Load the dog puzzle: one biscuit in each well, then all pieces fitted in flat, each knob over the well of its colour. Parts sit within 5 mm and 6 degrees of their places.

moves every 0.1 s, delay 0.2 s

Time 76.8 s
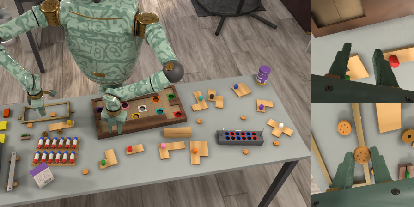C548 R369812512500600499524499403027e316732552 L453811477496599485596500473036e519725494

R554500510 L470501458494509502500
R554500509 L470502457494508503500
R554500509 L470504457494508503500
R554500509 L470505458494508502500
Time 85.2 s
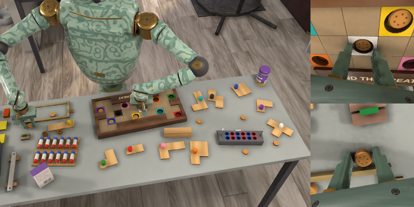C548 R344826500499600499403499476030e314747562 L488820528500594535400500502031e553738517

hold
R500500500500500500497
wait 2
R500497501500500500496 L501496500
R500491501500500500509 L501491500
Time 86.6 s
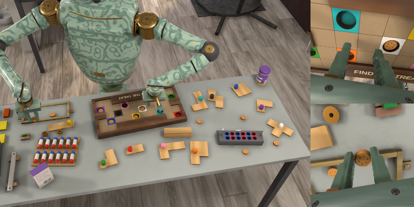C548 R358814502499600499403499476026e316743557 L508812526494595529402500482036e570727541

R552500508 L552500495496485498500
R552500508 L552500495496485498500e506491539
R552500508 L552500494497486498500
R552500508 L552500494497486497500
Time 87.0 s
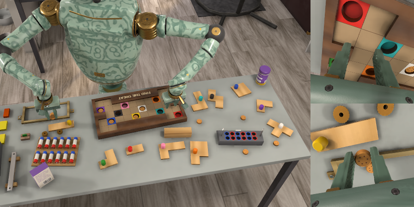C548 R381814505499600499403499476026e326748547 L531812523490597522408500460036e575721561

R551500507 L553500495496485497500
R551499508 L552499495496485497500e500496520
R552499508e539502477 L552499495497485497500e500500514
R552500508e541500478 L552500494497485497500e500501509
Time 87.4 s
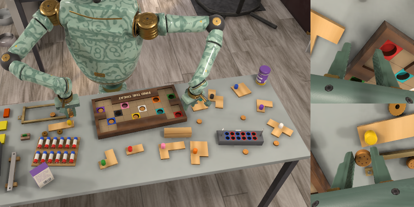C548 R404814508499600499403499476026e341751536 L554812520489598514420500440036e575718571

R552500507e543498480 L553500494497485496500e500502505
R551499507e544496483 L552499495497486496500
R552499508 L552499495497486496500
R551499508 L552499494497485496500
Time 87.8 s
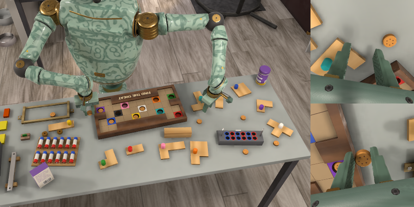C548 R427814511499600499403499476026e360750527 L577812518491599508435500424036e575719573

R548499508e545496494 L552499494497485496500
R544500507e542494496 L553499495498485496500
R534499505 L550499495498486496500
R519499503 L544499495499488496500
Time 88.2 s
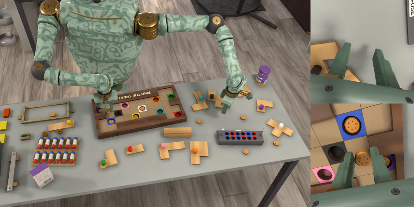C548 R449814514499600499403499476026e381749524 L600812515495600502454499411036e575721568

R508500502 L534498495499491496500
R502500501 L520498496499494497500
L508499498
hold
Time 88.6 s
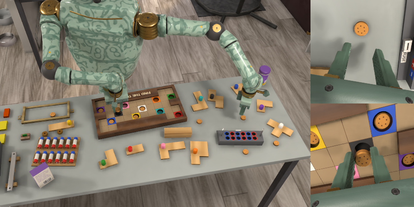C548 R457814515500600499403499476026e386749524 L618812513499600500470499405036e575724560

L500500500
hold
hold
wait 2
R499500500
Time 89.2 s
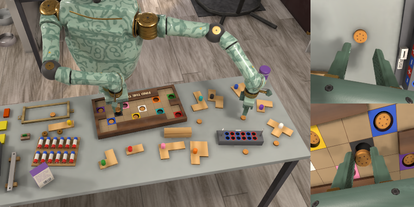C548 R457814515500600499403499476026e386749524 L619812513500600499471499404036e575724559

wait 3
R499504501 L500508502
R499508501 L499517503501499500500
R500511501 L499522502
R500512501 L500523501
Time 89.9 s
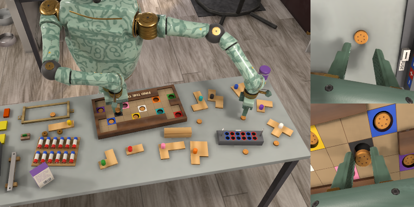C548 R457816515500600499403499476026e386751525 L619816514500600500472500404036e574725557

R500510501 L500520501
R500508501 L500515501
R500506501 L500509500
R500503500 L500504500
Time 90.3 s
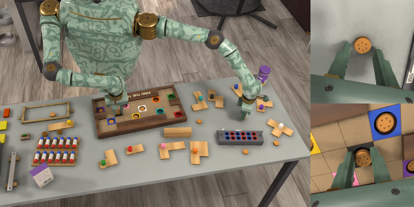C548 R457821516500600499403499476026e386753526 L619825514499600501472500404036e573727549

R499501500 L500501500
hold
hold
hold
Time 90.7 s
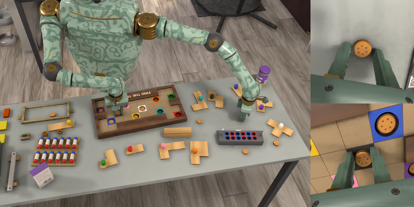C548 R457822516500600499403499476026e386754526 L619826514499600500472500404036e572728547

R500499500500500500510 L500499501500500500497
R500499500500500500505 L500499501500500500496
hold
L499500500500500500497
hold
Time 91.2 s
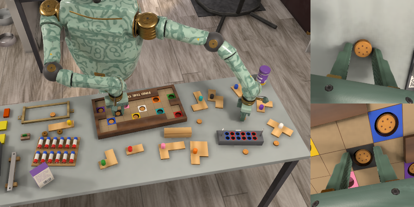C548 R457821516500600499403499476031e386754526 L619826514499600501472500404032e572728547

L500499500500500500497
L500499500
L500500500500500500497
hold
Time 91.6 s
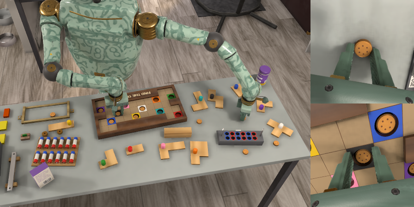C548 R457821516500600499403499476031e386754526 L619826514499600501472500404027e572728547

hold
R500496501 L500496501500500500496
R500490501 L500489501500500500509
R500479500 L500477501e506489521
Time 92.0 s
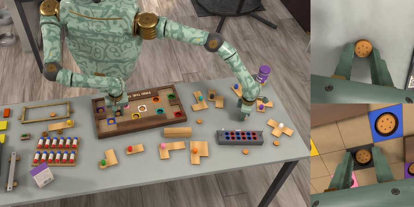C548 R457821516500600499403499476031e386753526 L619826514499600501472500404026e572728548

R499466500e499490496 L500464502500499500500e506485528
R499466501e496483493 L500465502
R499480501e498484493 L501477501
R500490500 L501489499
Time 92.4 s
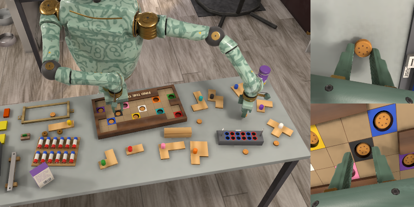C548 R457810516500600499403500476031e385748524 L619815514500600500473500404026e575723558

R500497500500500500500 L500496500
R500499500
hold
hold
